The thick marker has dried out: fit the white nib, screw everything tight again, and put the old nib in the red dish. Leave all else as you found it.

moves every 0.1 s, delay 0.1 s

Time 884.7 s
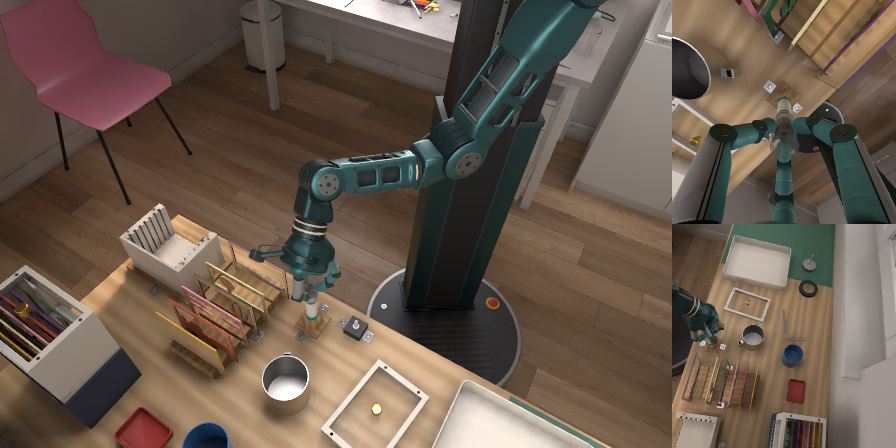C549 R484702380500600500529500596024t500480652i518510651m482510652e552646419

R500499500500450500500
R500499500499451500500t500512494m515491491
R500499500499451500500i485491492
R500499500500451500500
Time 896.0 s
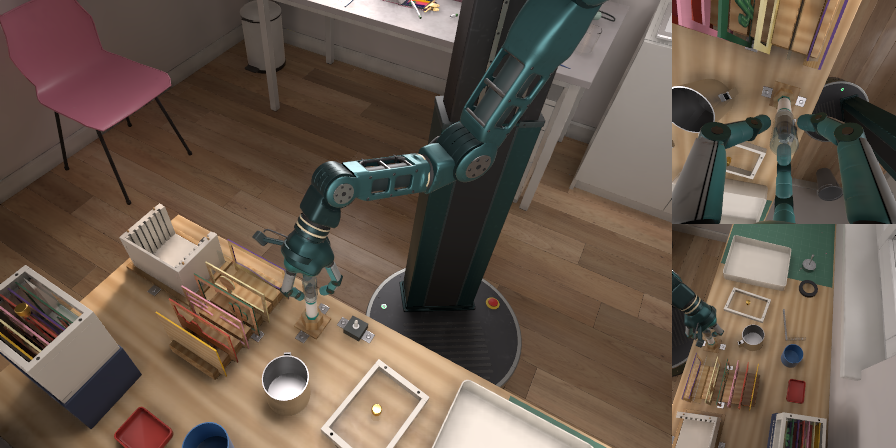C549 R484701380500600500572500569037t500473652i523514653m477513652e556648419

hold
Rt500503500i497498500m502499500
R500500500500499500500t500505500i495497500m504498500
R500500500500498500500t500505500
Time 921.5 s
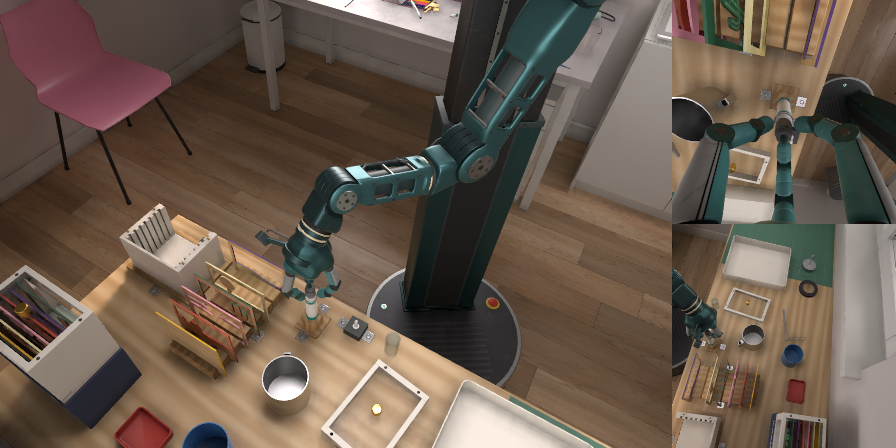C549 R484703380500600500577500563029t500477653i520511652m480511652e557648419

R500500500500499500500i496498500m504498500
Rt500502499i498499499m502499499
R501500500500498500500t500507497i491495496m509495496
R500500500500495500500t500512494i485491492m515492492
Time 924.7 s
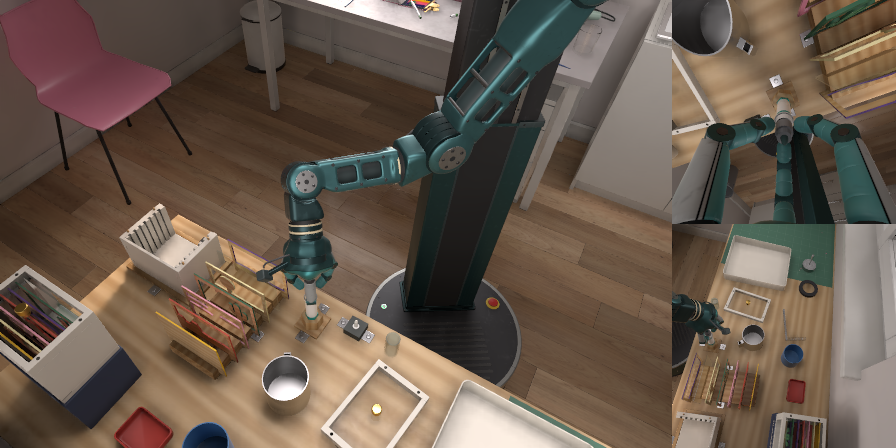C549 R484703380500600501500499600028t500478652i520511652m481511652e546643418

R501500500500554501500
R500500499500549501500
R500500499500531501500t500499500
hold
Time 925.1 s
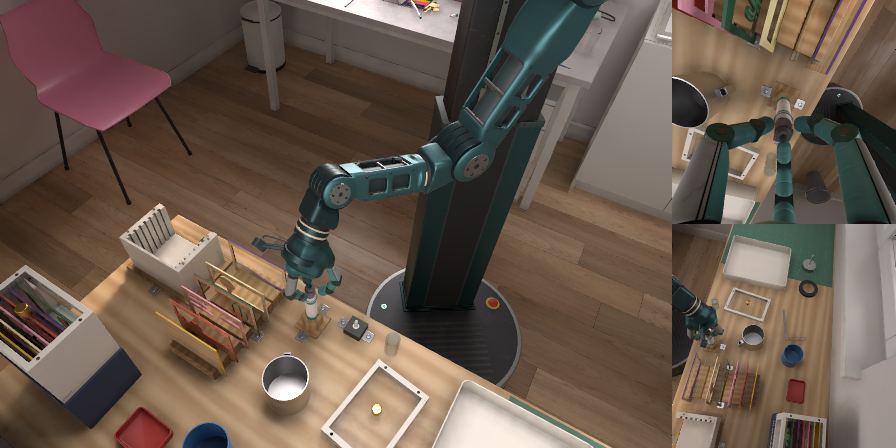C549 R484703380500600500571500571029t500477652i520511652m480511652e556648419

R500500500500502500500
hold
hold
R500500500500499500500t500502500i498499500m501499500
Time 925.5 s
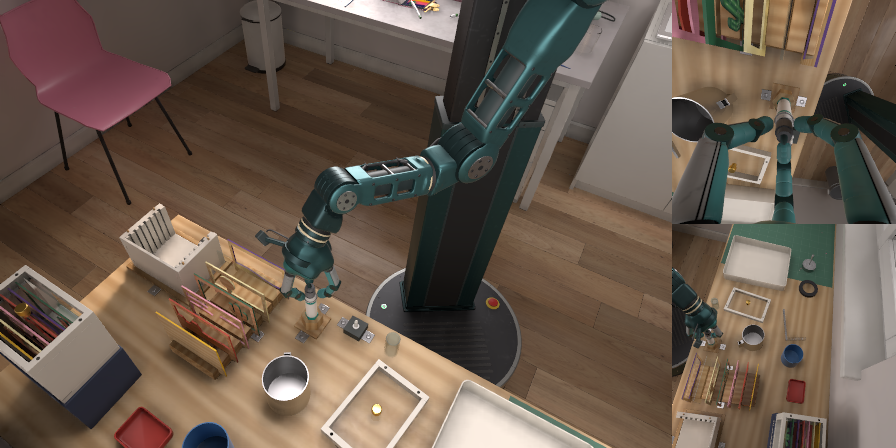C549 R484703380500600500578500563029t500477652i520511652m480511652e557648419

R501500500500498500500t500504500i496498500m503498500
hold
R500500500500499500500t500504500i496498500m503498500
R500500500500498500500t500504500m503498500
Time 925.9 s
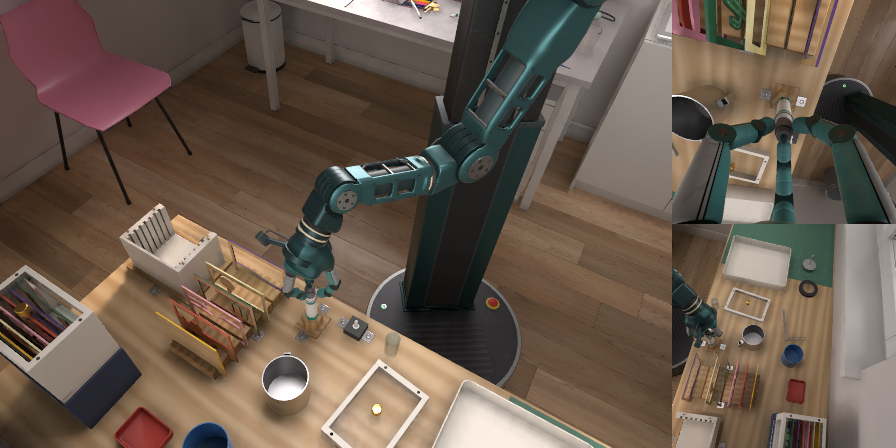C549 R484703380500600500576500565024t500480652i517510652m482510652e557648419

R500500500500496500500t500504498i494497497m505497497
R500500500501483500500t500511494i485491491m514492492
R500500500501467500500i484491491
R499500500500455500500t500512494i483490490m515492492
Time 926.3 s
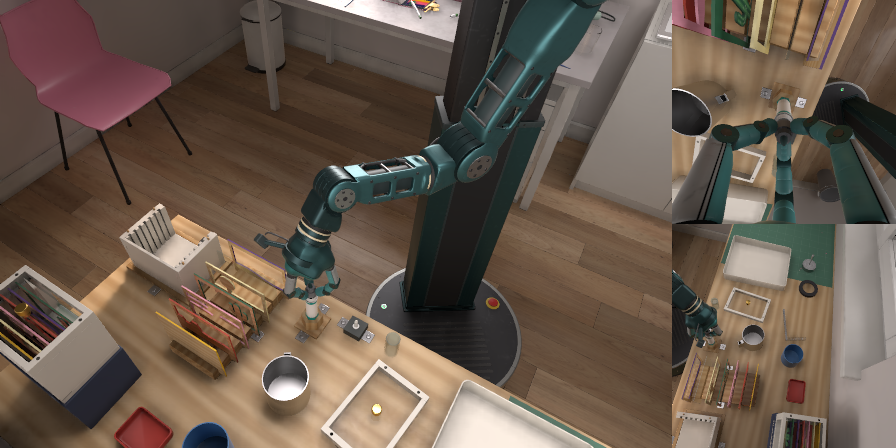C549 R484703380500600501568499573017t500483651i515509652m486508651e556648419

R500500500500449499500t500516492i478487486m519489488
R500499500500447499500t500519489i475485482m523487484
R499499500499447500500t500522487i472484479m526485481
R499499500499446500500t500524486i470482476m528484478
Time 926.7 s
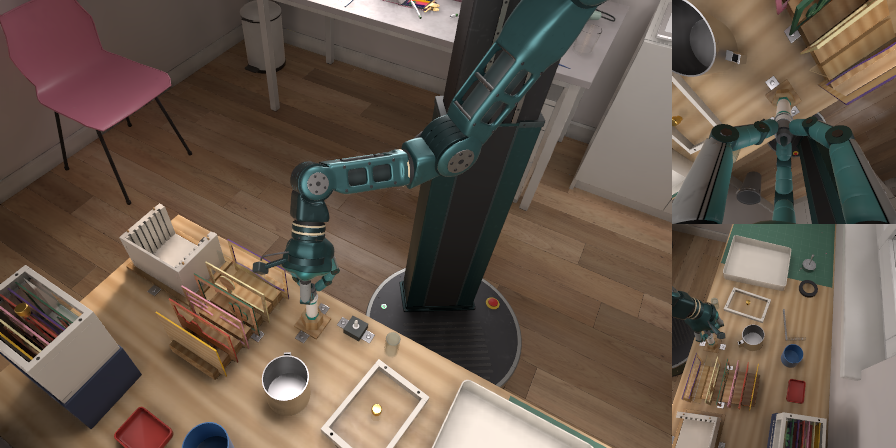C549 R484703380500600501503499600015t500483651i514508651m487508650e547643418

R500499500500446500500t500525485i468482474m530483477
R500499500500446499500
R500499500500450499500
R500499499500469499500
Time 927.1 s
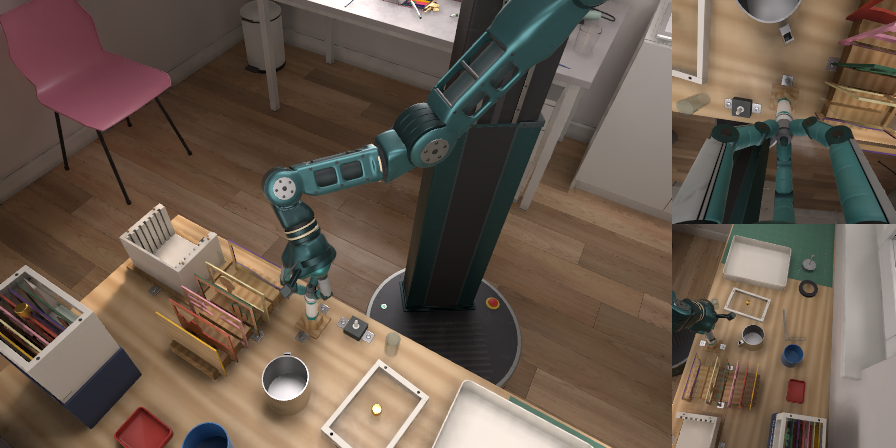C549 R484703380499600500430499571014t500484650i514508651m487507650e533633414

R501499499500489500500t500524485i469482475m528484478
Rt500522487i471483478m526485481
Rt500516491i478487485m520489487
hold
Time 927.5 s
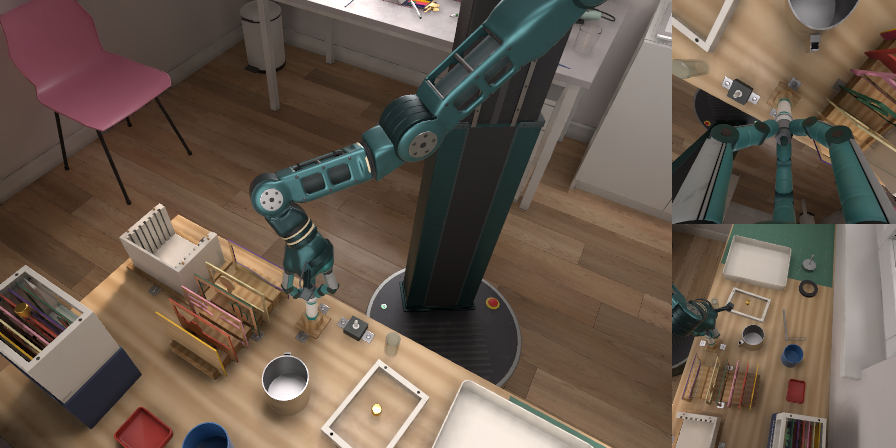C549 R484703380499600500413500549014t500484650i514508651m487508650e529628411

Rt500517491
Rt500513494i482489489m516491491
Rt500505498i494496497m506497497
R500500500500501500500t500499500i501500500m499500500
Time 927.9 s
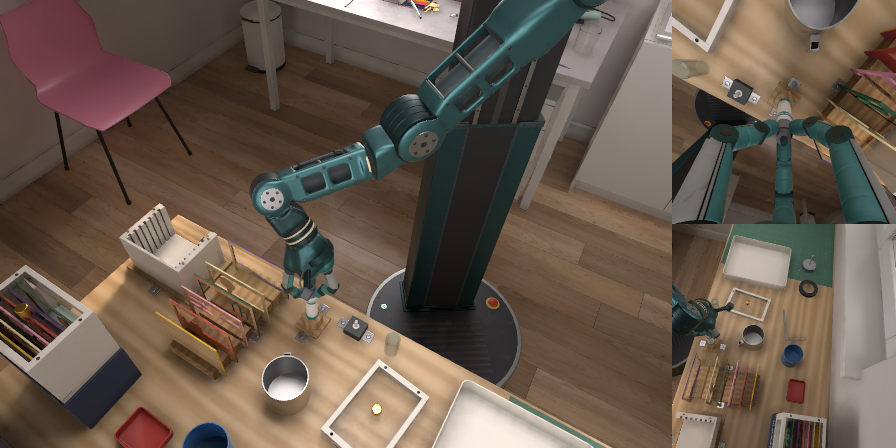C549 R484703380499600500413499549015t500483651i514508651m487508650e529628411

hold
R500500500500504500500t500498500i501501500m499501500
R500500500500518500500t500499499
R500500501500533500500
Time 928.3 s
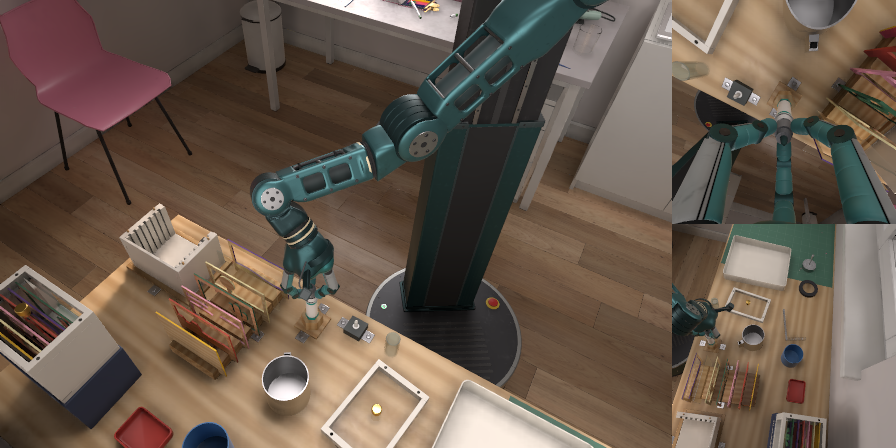C549 R484703380499600500414499552020t500481651i516509652m485509651e529628411

R501500501500545500500i500500499m499500499
R501500500500551500500
R501500500500554500500
R501500500500554500500
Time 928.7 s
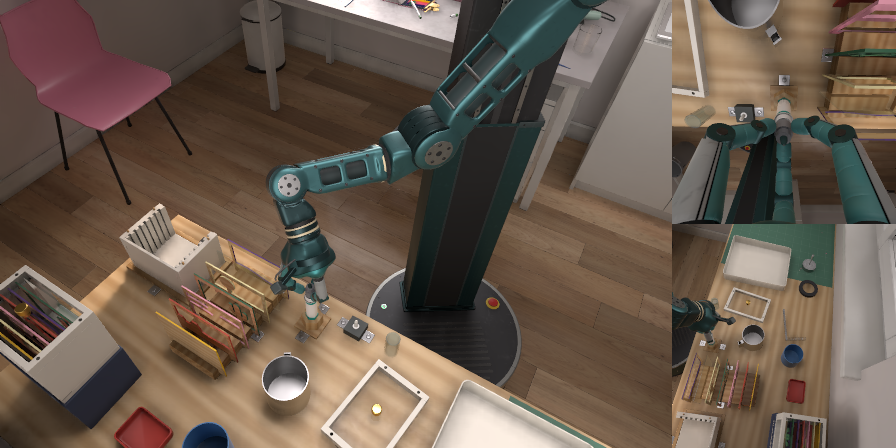C549 R484703380500600501460499592021t500481650i516509651m484509650e539638416

R501500500500554500500
R501500500500554501500
R501501500500553501500
R500501499500550501500
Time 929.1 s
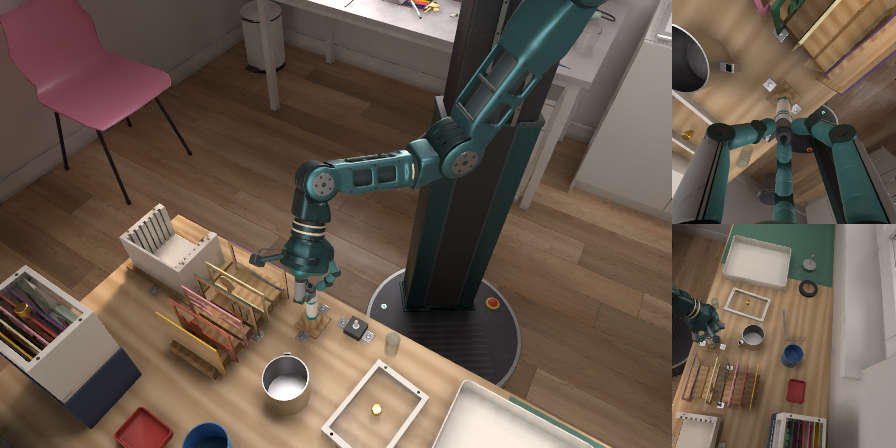C549 R484703380501600501539499592021t500480650i516509651m484509650e552646419

R500500499500531501500
R500500499500511501500
R500500500
hold
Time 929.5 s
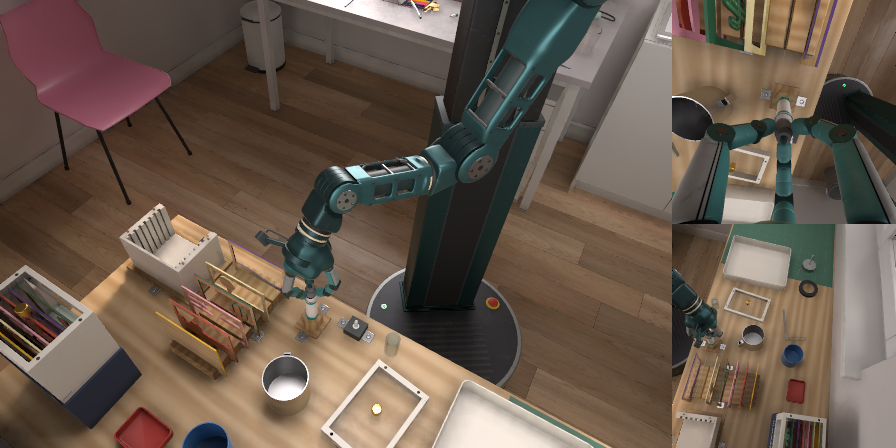C549 R484703380500600500577500564021t500480650i516509651m484509650e557648419

hold
hold
R501500500
hold
hold
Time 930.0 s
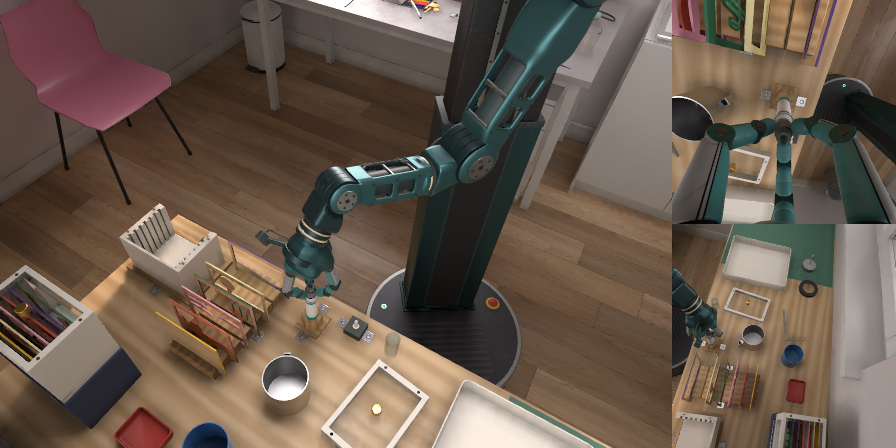C549 R484703380500600500577500564021t500480650i516509651m484509650e557648419

Rt500498502i501500502m498501503
R501500500500499500500t500500502i499499502m499500503
Rt500501502m500500502
R500500500500499500500t500504500i497498500m504498500
R500500500500498500500t500505498i493496497m507496497
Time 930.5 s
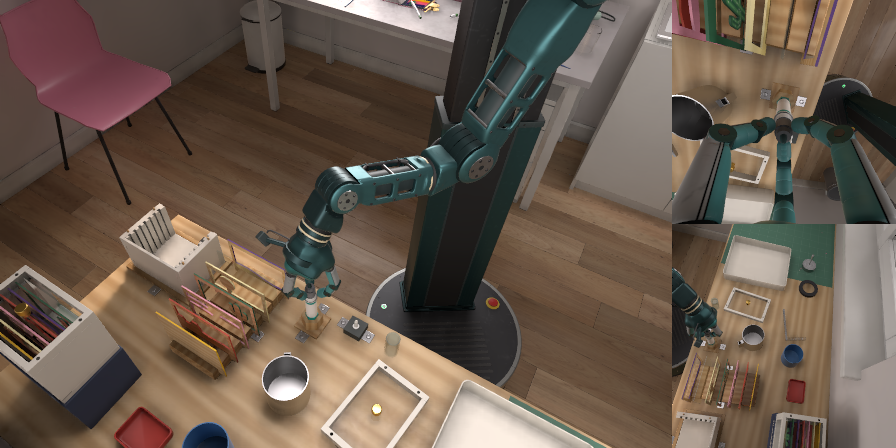C549 R484703380500600500576500564023t500480652i516509653m483510653e557648419

R500500500500496500500t500513493i482490489m517490490
R500500501500483499500t500513493i482489488m516491490
R500500501500467499500t500513493i481489488m516491490
R499500500500455500500t500514493i481489488m516491490
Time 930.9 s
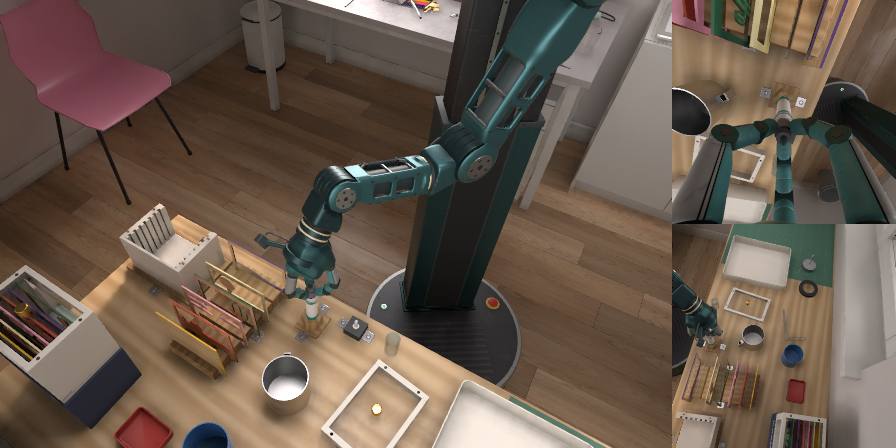C549 R484703380500600501568499573016t500482651i514508652m487508651e556648419

R500500500500449500500t500517491i477487485m520488487
R499499500500447500500t500520489i474485481m523487484
R499499500500447500500t500523487i471483478m526485481
R499499500500446500500t500522487
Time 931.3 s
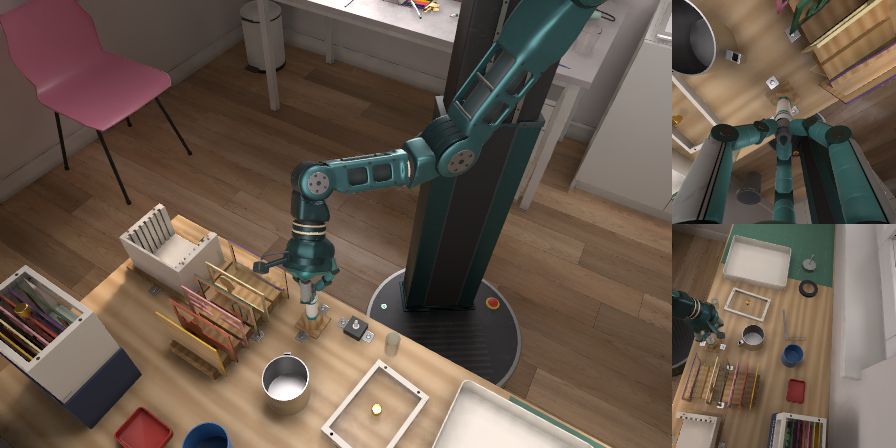C549 R484703380500600501503499600015t500483651i514508652m487507650e547643419

R500499500500446499500
R500499500500447499500m525486482
R500499500500450499500
R501499499500469499500t500522487m526485481
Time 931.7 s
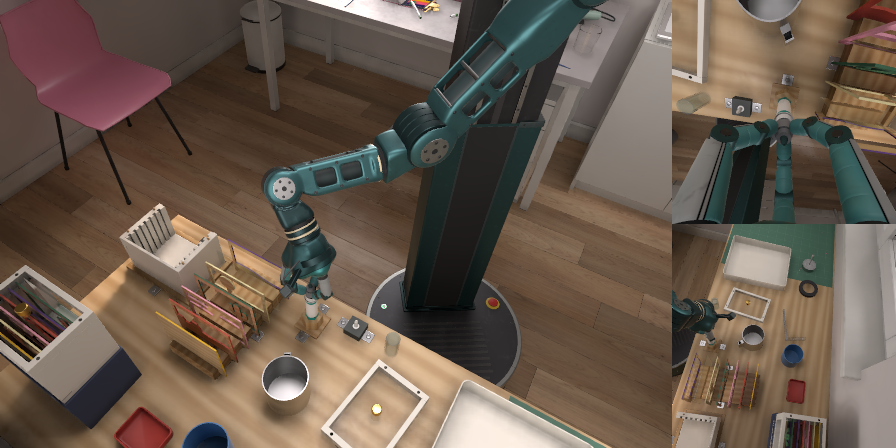C549 R484703380499600501430499571015t500483651i514508651m488507650e533633414

R501499499500489499500
R501499500500498500500t500520489i473484480m523487483
Rt500515492i479487486m518490489
Ri479487486
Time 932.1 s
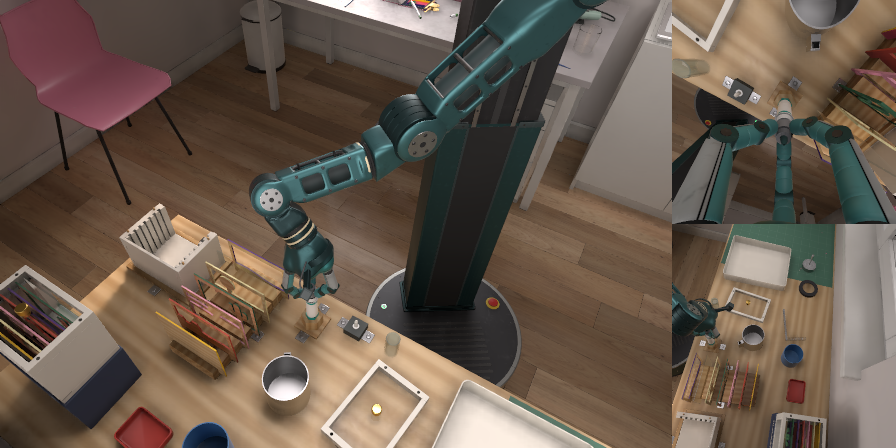C549 R484703380500600500413500549015t500483651i514508651m488507650e528628411

Ri478487486
Rt500516492i478486486
R499500499
hold
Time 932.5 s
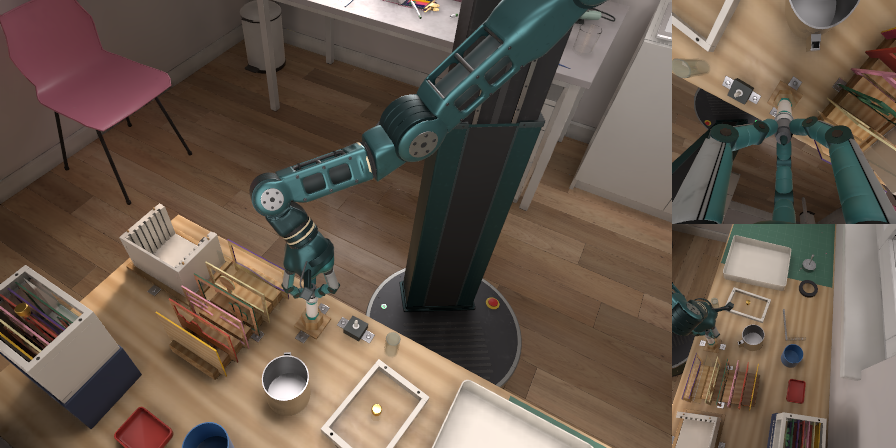C549 R484703380500600500413499549015t500483651i514508652m487507650e529628411

R499499500
Ri479486486m518490489
hold
hold
R501500500500501500500t500508496i489493494m509495495
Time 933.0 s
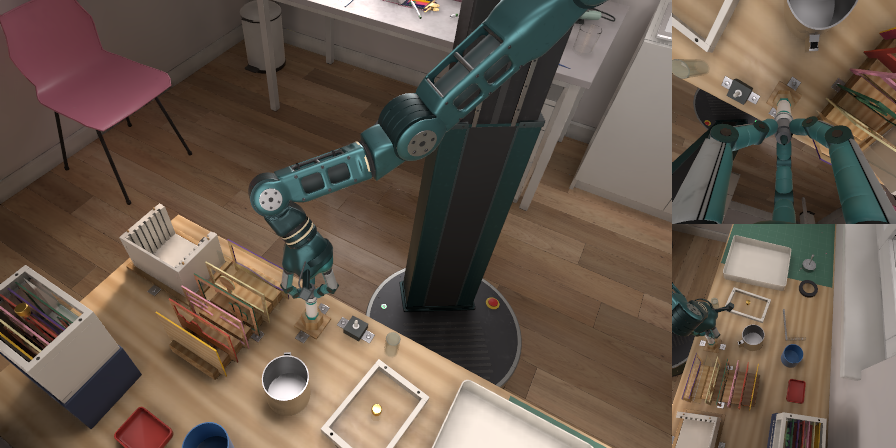C549 R483703380500600500413499549015t500483651i514508652m487507650e528627410

Rt500499500i499500500m501500500
R500500500500501500500i501500500m499500500
R500500500500504500500t500499500i501501500m499501500
R500500500500518500500t500499500i501501500m498501500
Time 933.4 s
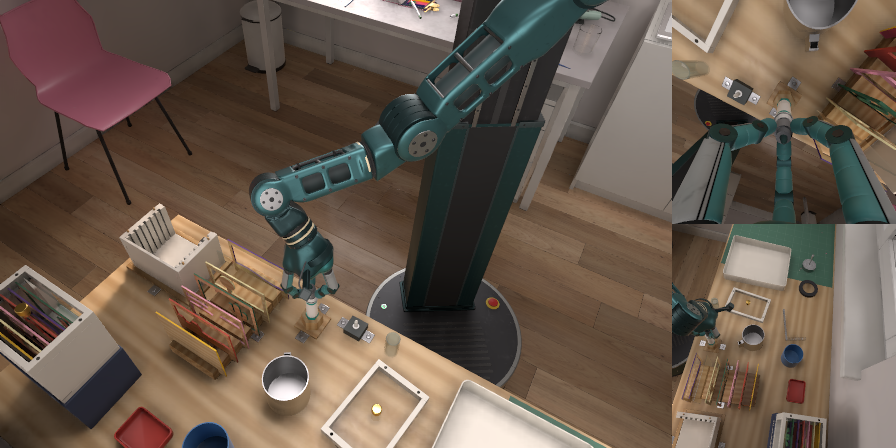C549 R484703380499600500413499550019t500481652i515509652m486508651e528627411

R500500500500533500500t500498500
R500500501500545500500i501501499
R501500501500551500500t500500499m499501500
R501500500500553501500t500499500i503502500m498501500
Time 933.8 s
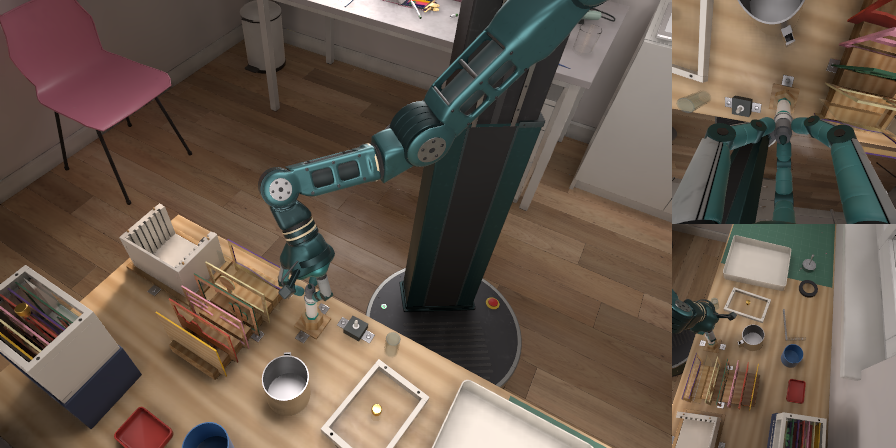C549 R483703380500600501443499582022t500479652i517510652m484509651e535635415

R501500500500554501500m497502501
R501500500499554501500t500498501m497502501
R501500499499554500500
R501500499500554500500t500499501m498501501
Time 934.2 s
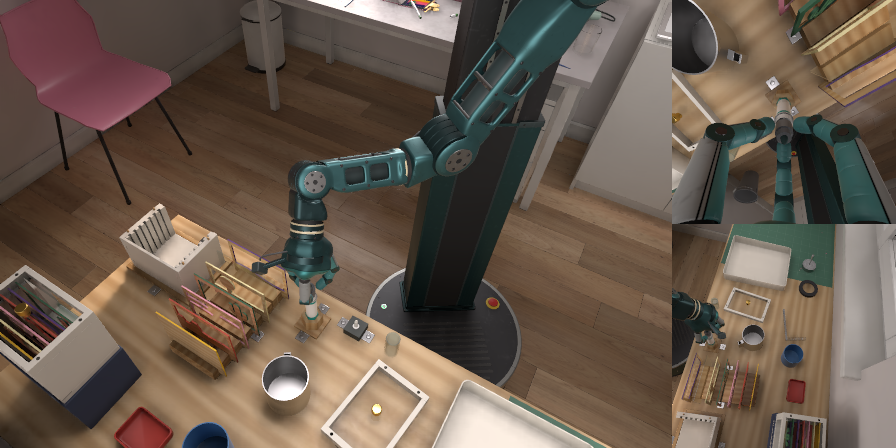C549 R483703380500600501520499598026t500478652i519511652m482510652e549645419

R500500499500550501500
R500500499500531501500
hold
hold
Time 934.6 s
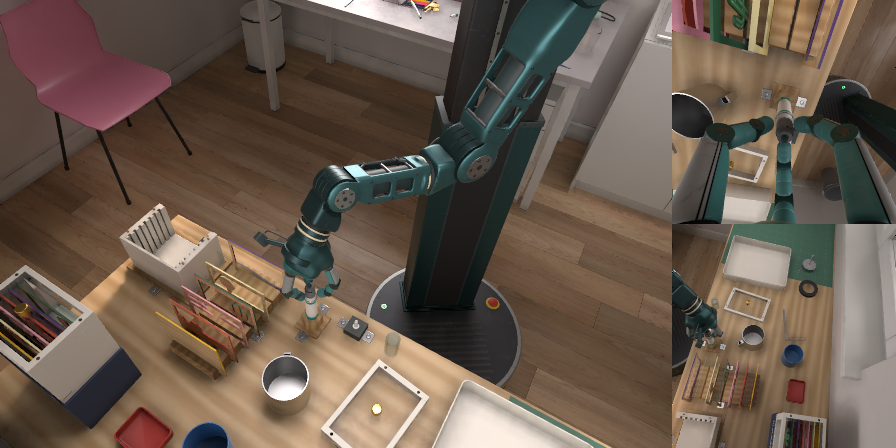C549 R484703379500600500576500565029t500477652i519511652m480511653e557648419

hold
R500500500500500500500
Rt500503500i498499501m503498500
Rt500505500i497498501m505497500
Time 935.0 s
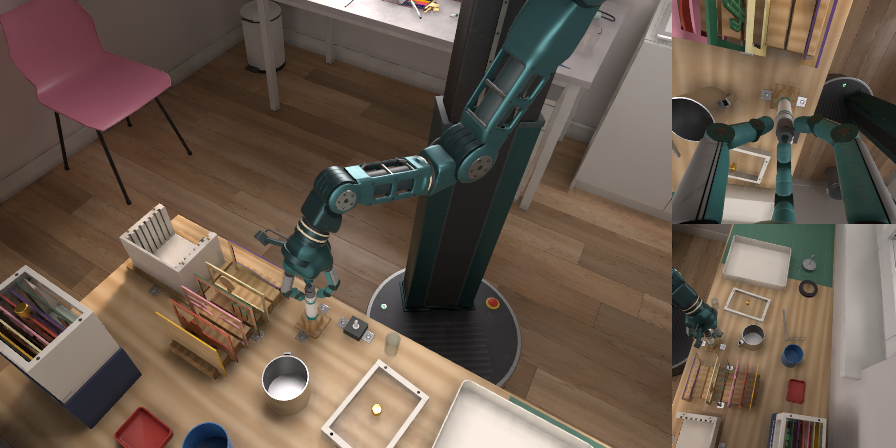C549 R483703379500600500577500563029t500477653i519511652m480511653e557648418

R501500500500499500500t500505500i496498500
R500500501500498500500t500501499i498499499m502499499
R500500501t500508497i489494495m510494495
R500500500500499500500t500514493i482490490m517490490
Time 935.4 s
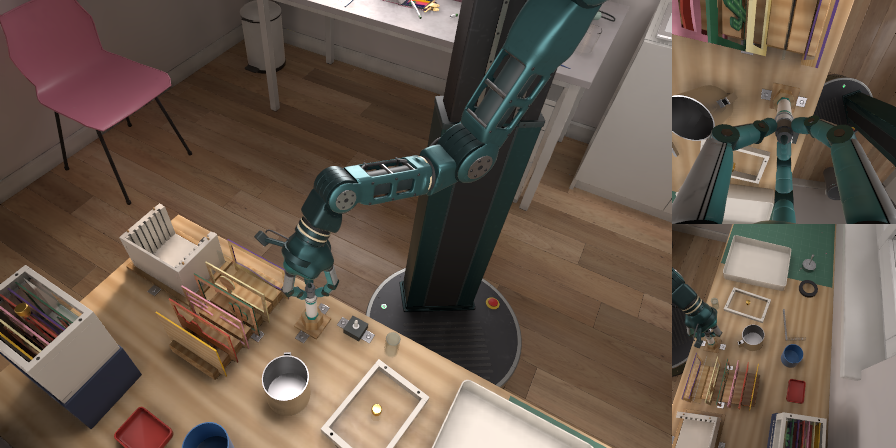C549 R483703380500600500576500565021t500481652i517510652m484509652e557648419

R500500500500496500500t500518491i477487486m522487486
R500500500500482500500t500518491i477487486m522487486
R500500500500467500500t500517491i478487486m521488486
R500499500500456500500m522488486
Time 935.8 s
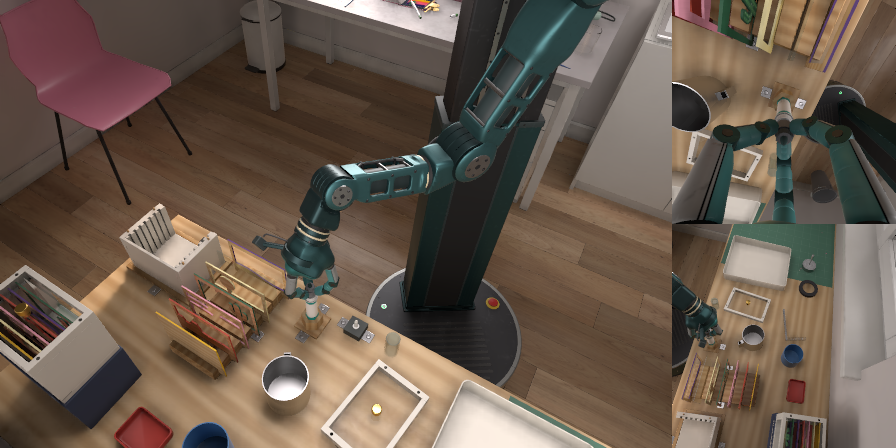C549 R484703380500600500563500578015t500484651i514508652m487508651e556648419

R500500501500449500500t500518491i477487485
R499500500500447500500
R500499500500447500500t500517491i478488486m521488486
R500499500500446499500
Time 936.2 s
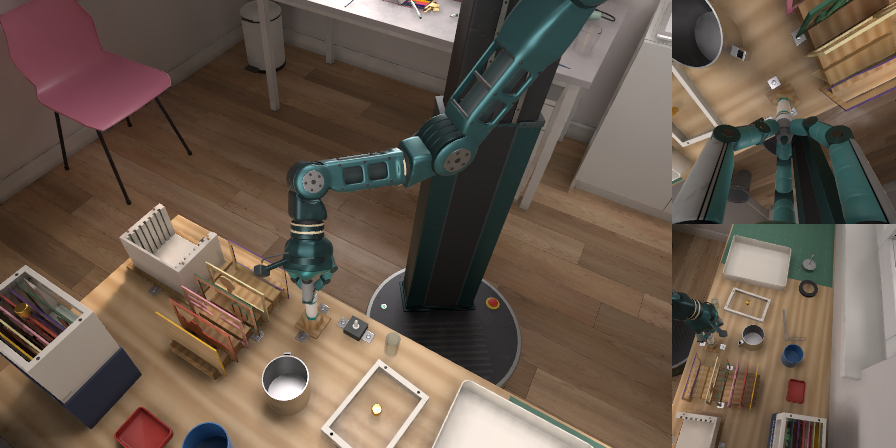C549 R484703380499600501493499600015t500484651i514508652m487508651e547643419

R499499500500446499500t500515492i480488487m520489488
R499499500500446500500
R500499499500450500500
R501499499500469499500
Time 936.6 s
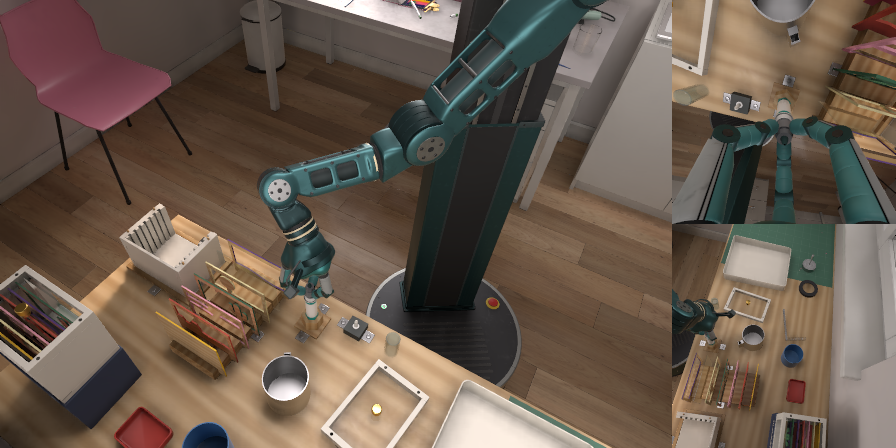C549 R483703380499600500423499564015t500484651i514508652m487508651e533633414

Ri481489488m519489488
hold
R500499500500500500500
hold
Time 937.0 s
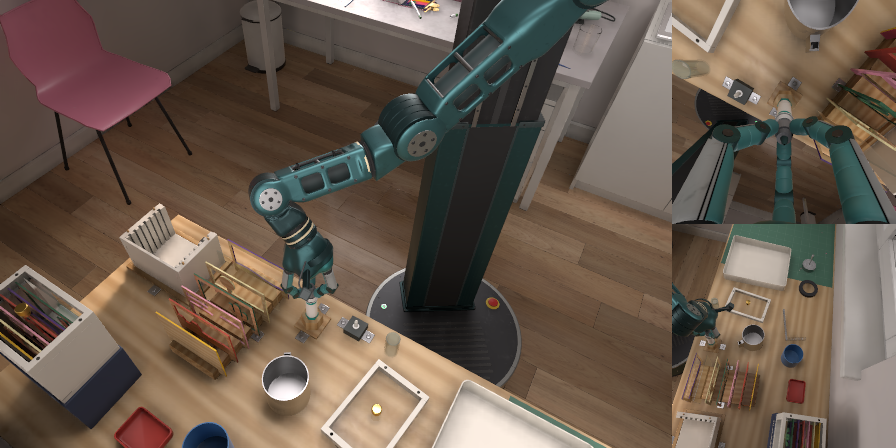C549 R484703380500600500413500549015t500484651i514508652m487508651e528627411

R500500500
Rt500511495i485492492m514492492
Rt500504499i495497498m505497498
R500500500500501500500t500499500i501500500m499500500
R500500500500502500500t500499500
R500500500500505500500t500498499i501501499m499501499
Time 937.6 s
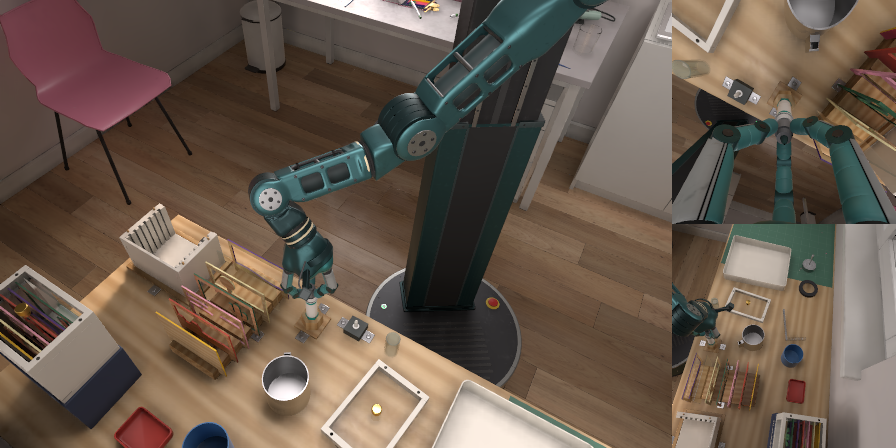C549 R484702380500600500413500550017t500483652i515509652m486508652e528627410

R500500500500518501500t500498499i502501499m498501499
R500500501500533501500t500497500i503501500m497502500
R501500501500544500500t500498500m498501500
R501500500500550500500m498501500
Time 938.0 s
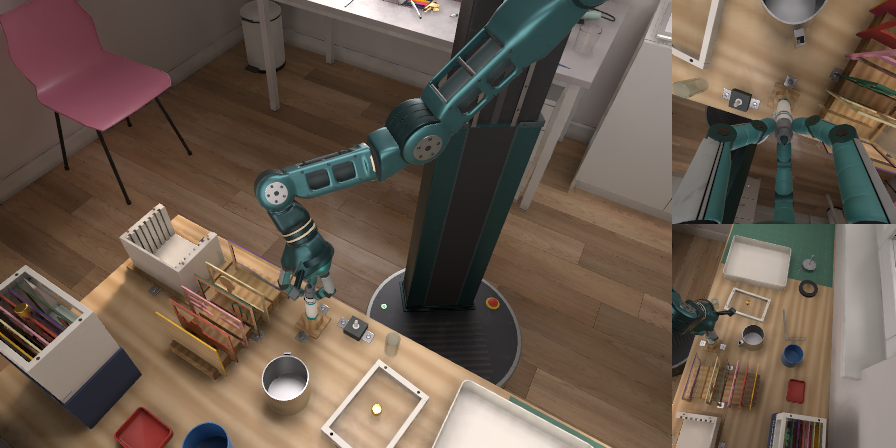C549 R483703380499600501430499571023t500480651i517510651m484509651e533632413

R501500500500553500500t500499501m498501501
R501500500500554500500t500498501i501501501m498501501
R501500500500554501500m498501501
R501500500500554501500
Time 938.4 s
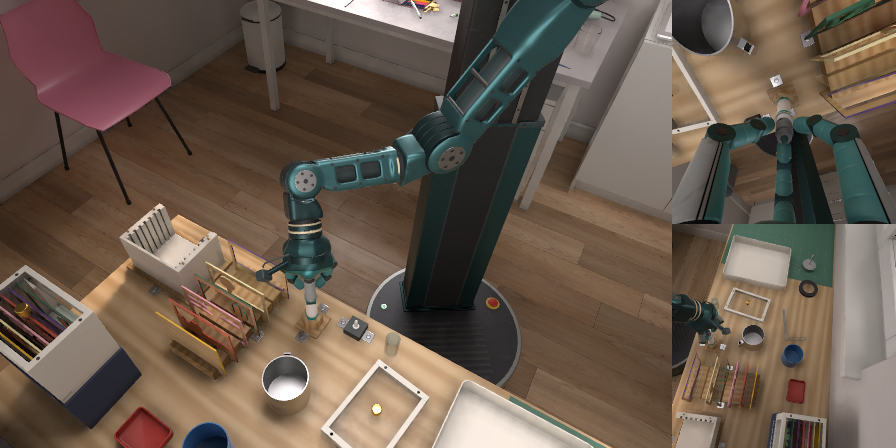C549 R484702380501600501500499600027t500478652i519511652m481511652e545643418

R501500500500554501500
R500500499500550501500
R500500499499531501500
hold
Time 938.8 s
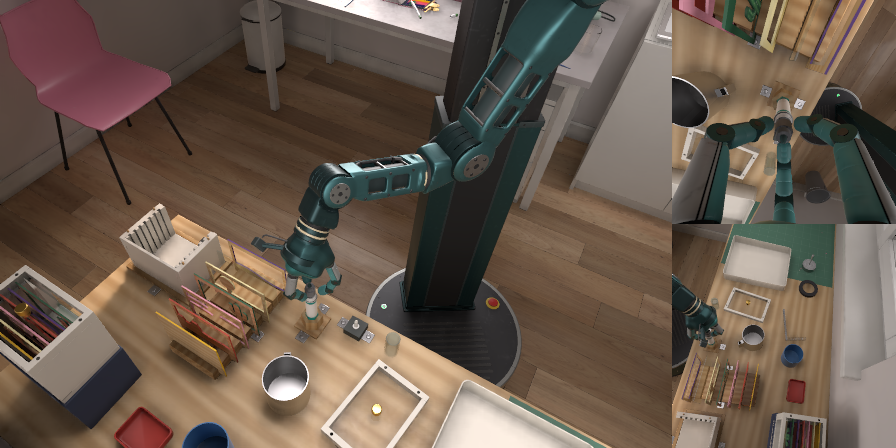C549 R484702380500600501571499571029t500477653i520511653m480511652e556648419

hold
R500500500501500500500
hold
hold
